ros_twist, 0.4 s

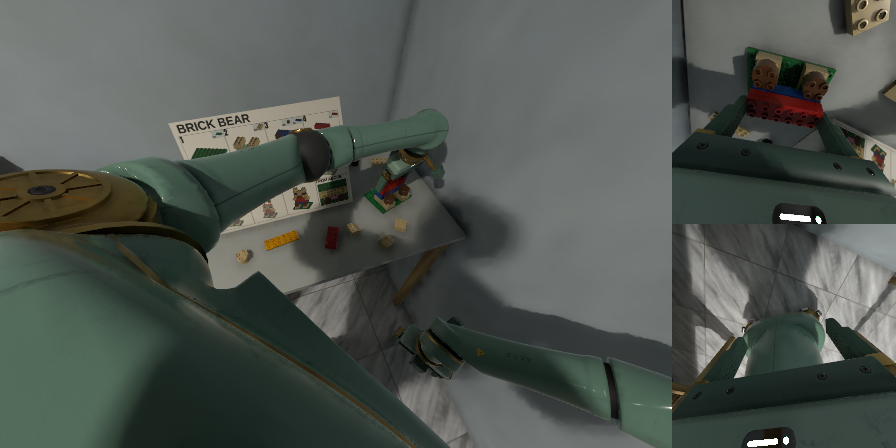R 321 -70 636, 0 0 -100, 0 -100 0, 110. L 641 241 829, 6 25 -97, -97 26 0, 94. Base. Head 40 54. Camera 141 47 1314, 44 37 -81, 64 -77 0

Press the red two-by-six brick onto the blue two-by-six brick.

right_twist: {linear: {x: 0.000, y: 0.000, z: 0.000}, angular: {x: 0.00, y: 0.00, z: 0.00}}
right_gripper: {position: 0.110}
left_twist: {linear: {x: 0.000, y: 0.001, z: 0.001}, angular: {x: -0.03, y: 0.00, z: 0.00}}
left_gripper: {position: 0.107}
cmd_vel: {linear: {x: 0.000, y: 0.000}, angular: {z: 0.000}}
head: {pan: 0.00, tilt: 0.00}
